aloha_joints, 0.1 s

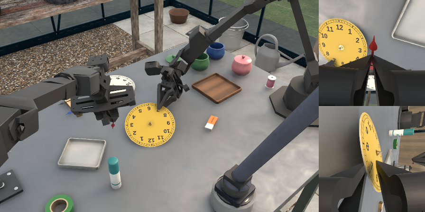R joints 33 30 108 82 61 -41, 339 -76 46, -27 85 -45, -12 43 89, 12. L joints 53 8 105 3 43 14, 331 99 111, 21 -35 -91, 61 78 -16, 2. Camera -184 406 636, 57 -52 -64, -67 -74 0
[0.923, 0.142, 1.839, 0.061, 0.742, 0.252, 0.03, 0.582, 0.517, 1.890, 1.429, 1.057, -0.719, 0.18]

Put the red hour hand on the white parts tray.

[0.861, 0.153, 1.853, 0.063, 0.803, 0.188, 0.00, 0.591, 0.517, 1.887, 1.370, 1.010, -0.674, 0.42]
